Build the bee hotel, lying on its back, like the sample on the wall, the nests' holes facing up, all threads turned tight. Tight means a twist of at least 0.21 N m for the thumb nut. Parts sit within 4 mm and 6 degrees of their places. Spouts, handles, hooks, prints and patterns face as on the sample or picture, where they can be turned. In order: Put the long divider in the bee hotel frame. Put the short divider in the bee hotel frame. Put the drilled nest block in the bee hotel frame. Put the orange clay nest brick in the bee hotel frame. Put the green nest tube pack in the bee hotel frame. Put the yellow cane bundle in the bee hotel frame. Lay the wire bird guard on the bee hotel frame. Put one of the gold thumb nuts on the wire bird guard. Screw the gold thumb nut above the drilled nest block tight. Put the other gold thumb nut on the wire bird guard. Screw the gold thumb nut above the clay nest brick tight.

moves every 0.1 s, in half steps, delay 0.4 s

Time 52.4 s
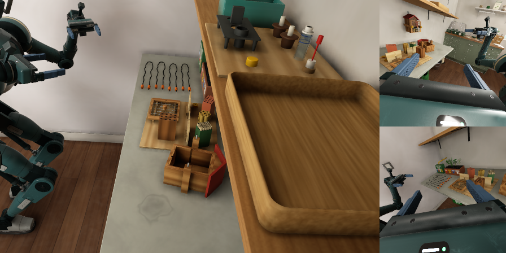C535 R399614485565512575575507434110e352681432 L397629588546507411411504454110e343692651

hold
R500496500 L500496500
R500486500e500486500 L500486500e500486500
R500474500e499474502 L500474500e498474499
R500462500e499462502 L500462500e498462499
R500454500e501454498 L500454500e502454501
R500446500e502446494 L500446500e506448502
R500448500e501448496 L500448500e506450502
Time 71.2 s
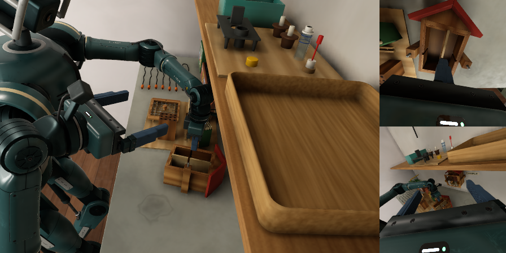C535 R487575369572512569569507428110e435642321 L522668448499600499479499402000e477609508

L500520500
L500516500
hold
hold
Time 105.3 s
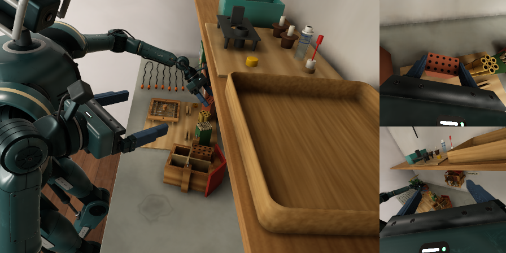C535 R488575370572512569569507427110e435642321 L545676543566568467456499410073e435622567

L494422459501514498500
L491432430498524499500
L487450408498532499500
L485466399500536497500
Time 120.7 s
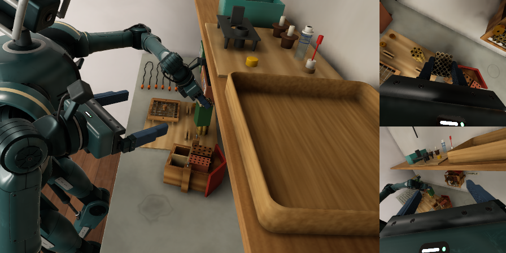C535 R487575370572512569569507428110e435642321 L530642485563576515524500403041e463607544

L453536406501530498500e520510461
L459540415500528500500
L469538437500522500500
L478534458500514500500
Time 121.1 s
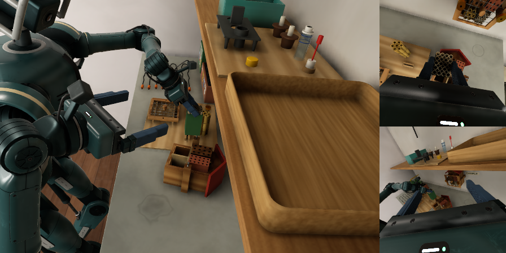C535 R487575369572512569569507427110e435642321 L519640460566575498497500400041e469606535

L489524478500508500500
L494520488
L498514496
L500510500
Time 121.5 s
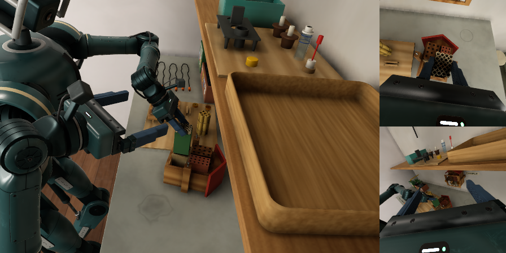C535 R488575369572512569569507428110e435642321 L512647447565575488482501402041e472608529

hold
hold
hold
L500500500
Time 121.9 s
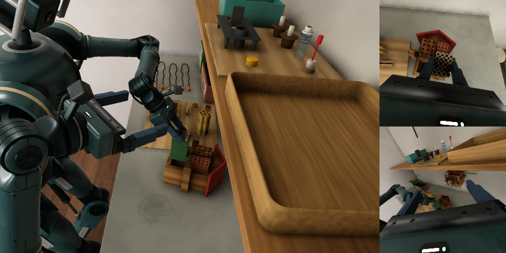C535 R488575369572512569569507428110e435642321 L511651444564575487479501402041e473611527

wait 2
L500502500
L500504500499502502500
L500508500
L500510500
L498512499
L498510499499500502500
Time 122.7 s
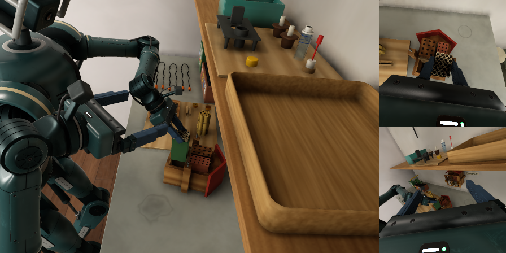C535 R488575369572512569569507428110e435642321 L511652444564575487479500402041e473612527

L500510500
L502510501
L502510501
L502510504
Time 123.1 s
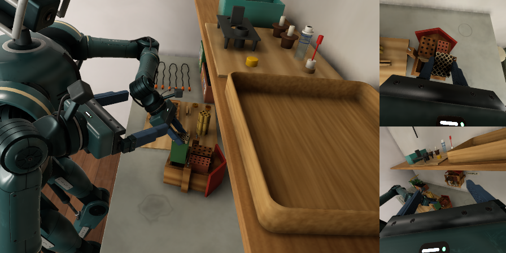C535 R488575369572512569569507428110e435642321 L511654444564576486479500402041e472613527

L502510504
L502512501
L500510500
L500508500
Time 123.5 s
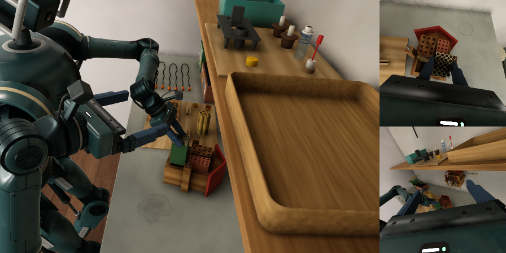C535 R488575369572512569569507428110e435642321 L511656445563576486479499402041e472614528

L500506500
hold
hold
hold
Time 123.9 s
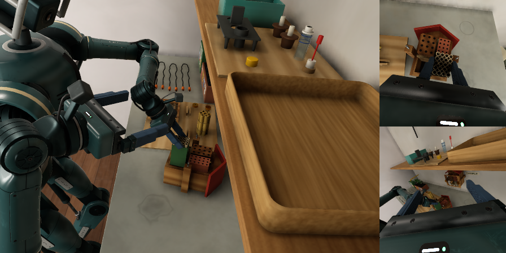C535 R488575369572512569569507428110e435642321 L511658445563576486479499402041e472615528

L500512500
L500524500
L500536500
L498542499
L498544499
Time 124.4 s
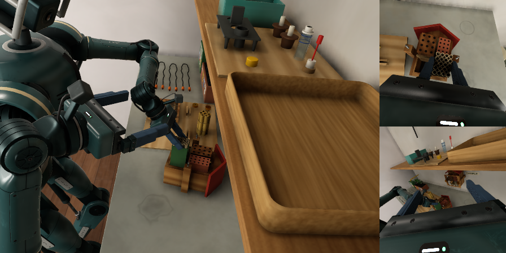C535 R488575369572512569569507428110e435642321 L511659445563576486479499402041e472616528

L498542499
L500540500e498514499
L500536500
L500526500
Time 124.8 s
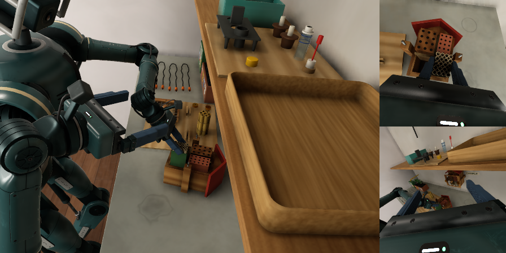C535 R488575369572512569569507428110e435642321 L511667445563576486479499402041e471621528

L500518500
L500510500
hold
hold
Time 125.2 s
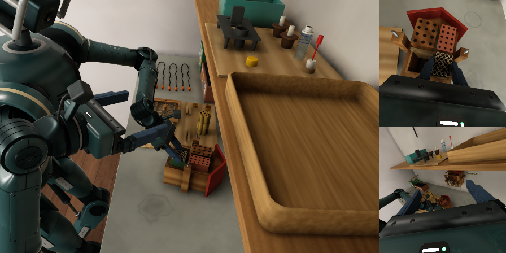C535 R488575369572512569569507427110e435642321 L511675445563576486479499402041e470624527

L500504500500502500507
L500502500
hold
hold
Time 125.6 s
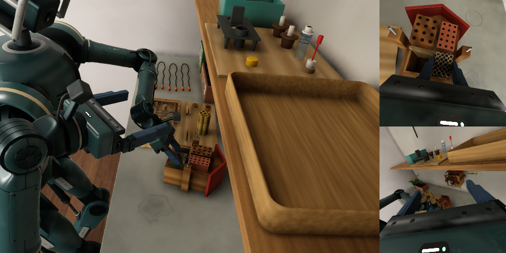C535 R487575370572512569569507428110e435642321 L511676445564576485479499402041e470625527

hold
L500484500
L500466500
L500446503
L504438512
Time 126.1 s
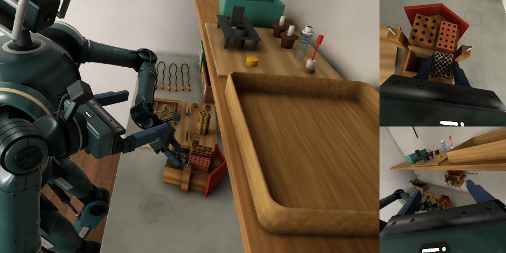C535 R487575369572512569569507428110e435642321 L511677445563576485478499403048e470625527

L515450542500504500500
L527468573500506497500e470470571
L534486595500508497500e454476587
L537498601500510497525e444484587
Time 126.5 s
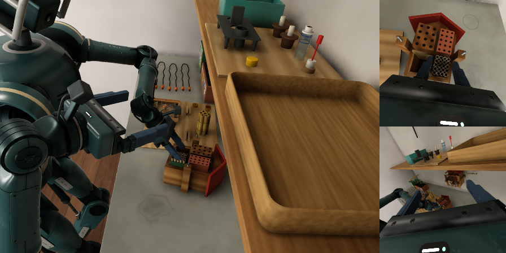C535 R488575369572512569569507428110e435642321 L511667446563576485478499402048e471620529

L537504601500510497500e438492581
L537502601500510497500e437490573
L537502601501510496500e438486564
L537504601501510496500
